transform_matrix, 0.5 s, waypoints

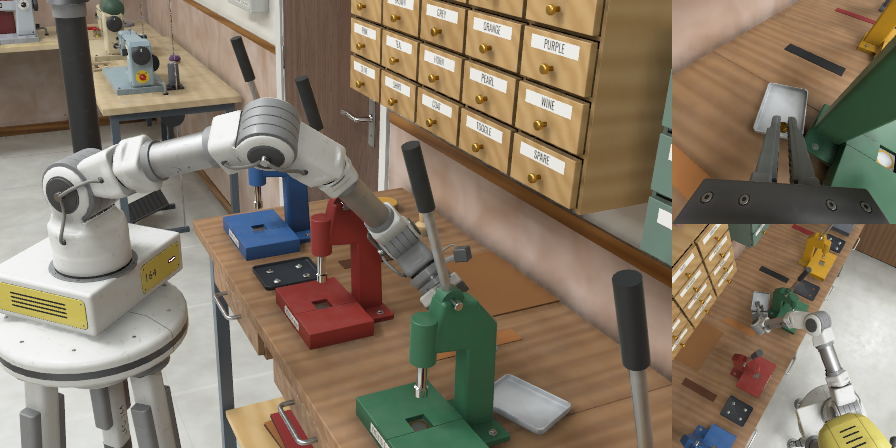R 684 178 87, 74 -20 -64, -26 -97 0, 9. Camera 871 -983 824, -34 85 -40, 93 37 0
matrix: 0.618 -0.261 0.742 0.684 -0.164 -0.965 -0.202 0.178 0.769 0.003 -0.639 0.087; gripper: 0.009

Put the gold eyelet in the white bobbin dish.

matrix: 0.620 -0.264 0.739 0.729 -0.166 -0.965 -0.205 0.172 0.767 0.004 -0.642 0.076; gripper: 0.007
